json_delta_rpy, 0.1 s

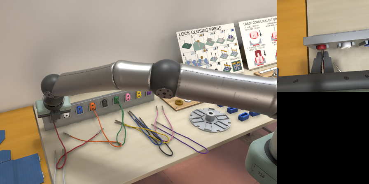R 612 -581 67, 7 -50 -86, -100 0 -9, 4. Camera 663 232 606, -40 -77 -49, -89 46 0

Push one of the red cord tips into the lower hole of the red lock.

{"arm": {"grip": 0.00}}
